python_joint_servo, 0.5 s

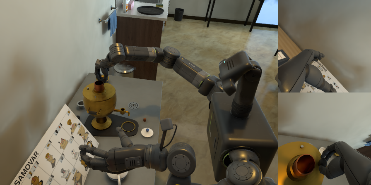R joints 113 40 -90 73 64 -87 66, 659 -311 286, 0 1 -100, 83 -56 -1, 20, tips 15 29 124, 24 64 125, 6 65 125, -10 41 58, -22 40 53. L joints 66 46 -8 135 41 -97 117, 491 242 465, 73 -64 -24, -66 -75 -1, 96, tips 15 12 123, 21 -106 124, 4 -106 125, -13 -107 122, -28 -104 102. Torso joints 197. Base. Camera 362 611 921, 8 -80 -60, -99 -14 6
right.servo_j([1.964, 0.693, -1.563, 1.276, 1.123, -1.521, 1.148])
right.gripper.move(0.020)
right.move_thumb(0.015, 0.029, 0.124)
right.move_index(0.024, 0.064, 0.125)
right.move_middle(0.006, 0.065, 0.125)
right.move_ring(-0.010, 0.041, 0.058)
right.move_little(-0.022, 0.040, 0.053)
left.servo_j([1.153, 0.797, -0.136, 2.365, 0.708, -1.686, 2.037])
left.gripper.move(0.096)
left.move_thumb(0.015, 0.012, 0.123)
left.move_index(0.021, -0.106, 0.124)
left.move_middle(0.004, -0.106, 0.125)
left.move_ring(-0.013, -0.107, 0.122)
left.move_little(-0.028, -0.104, 0.102)
torso.move(0.197)
base.move(0.000, 0.000, 0.000)

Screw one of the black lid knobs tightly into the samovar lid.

right.servo_j([1.961, 0.315, -1.633, 0.709, 1.076, -1.950, 1.775])
right.gripper.move(0.005)
right.move_thumb(0.017, 0.043, 0.120)
right.move_index(0.023, 0.059, 0.123)
right.move_middle(0.006, 0.056, 0.122)
right.move_ring(-0.010, 0.043, 0.056)
right.move_little(-0.022, 0.042, 0.051)
left.servo_j([1.161, 0.797, -0.135, 2.365, 0.713, -1.691, 2.038])
torso.move(0.196)
